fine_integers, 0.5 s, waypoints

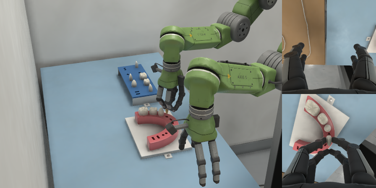R 422 13 921, 0 0 -100, -78 -62 0, 9, tips 18 -12 146, 18 13 147, -18 6 146, -18 -5 146. L 426 398 988, 0 0 -100, 14 -99 0, 126, tips 18 74 147, 18 -74 147, -18 -74 147, -18 74 147. Base. Camera 666 1193 1677, -10 -86 -51, -99 13 -2
42212,1252,92059,-28275,13655,-13,862,1837,-1153,14644,1842,1309,14667,-1842,576,14551,-1842,-532,14562,42552,39773,98784,-31325,-2188,40,12610,1842,7401,14657,1842,-7407,14654,-1842,-7408,14653,-1842,7408,14653,0,0,0

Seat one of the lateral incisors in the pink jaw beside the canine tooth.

42212,1252,88459,-28067,13841,296,0,1838,-143,14233,1842,-244,14007,-1842,-554,13987,-1842,605,13993,42566,39718,98799,-31326,-2189,44,12610,1842,7401,14657,1842,-7409,14653,-1842,-7409,14653,-1842,7408,14653,13,15,1
